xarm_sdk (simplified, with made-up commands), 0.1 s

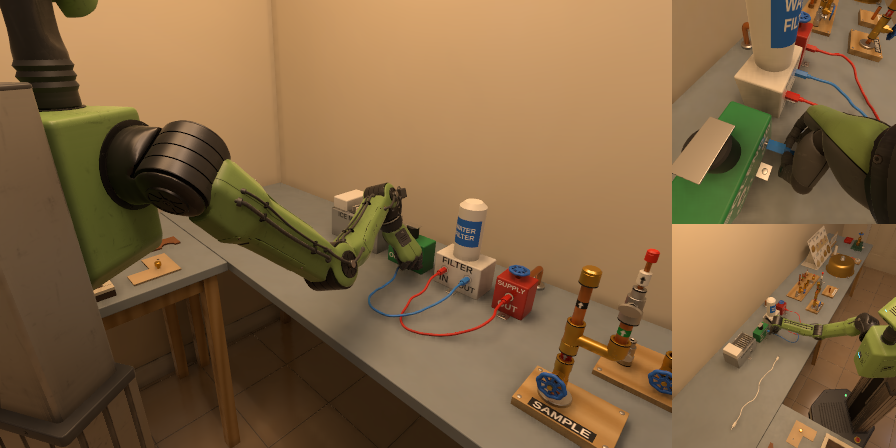R 583 -442 37, 46 10 -88, -51 -78 -36, 0, tips 15 41 105, 18 59 107, 7 45 63, -10 43 56. Base. Camera -377 -498 567, 89 24 -40, 26 -97 0
arm.set_servo_cartesian([583.1, -441.7, 36.9, -157.9, -18.3, -40.4])
arm.set_gripper_position(0)
arm.move_thumb(15.0, 41.0, 104.9)
arm.move_index(18.3, 58.8, 107.1)
arm.move_middle(6.6, 45.4, 62.5)
arm.move_ring(-10.0, 43.4, 55.6)
base.move(0.0, 0.0, 0.0)

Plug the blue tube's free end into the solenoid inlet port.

arm.set_servo_cartesian([596.4, -447.3, 39.9, -157.1, -18.9, -40.0])
arm.set_gripper_position(5)
arm.move_thumb(23.3, 67.7, 79.1)
arm.move_index(26.5, 25.8, 79.4)
arm.move_middle(6.7, 45.2, 63.2)
arm.move_ring(-10.0, 43.5, 55.6)
base.move(-0.1, 0.0, 0.0)
